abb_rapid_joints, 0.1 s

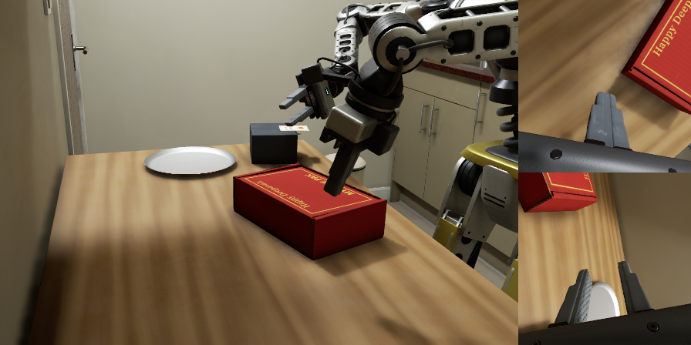R joints 73 81 -103 136 -15 -35 11, 446 -218 144, 87 35 -35, 38 0 93, 32. L joints 102 41 -110 70 114 -65 -35, 585 230 149, 18 -29 -94, -85 -52 0, 0. Torso joints 447. Base. Camera 946 841 405, -36 -88 -32, -93 37 1
T_ROB_R: MoveAbsJ [73.0,81.4,-103.4,135.9,-14.7,-34.8,11.2], vmax, fine, tool0;
T_ROB_R: g_MoveTo 31.9;
T_ROB_L: MoveAbsJ [101.5,40.9,-109.6,70.4,113.6,-64.8,-34.9], vmax, fine, tool0;
T_ROB_L: g_MoveTo 0.0;
Set_torso [447.3];
Set_base [0.0,0.0,0.0];

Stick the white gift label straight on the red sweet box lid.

T_ROB_R: MoveAbsJ [72.9,81.5,-103.3,136.1,-14.8,-34.8,11.1], vmax, fine, tool0;
T_ROB_L: MoveAbsJ [101.5,40.9,-109.6,70.4,113.5,-64.7,-34.7], vmax, fine, tool0;
Set_base [-23.0,0.9,-6.0];
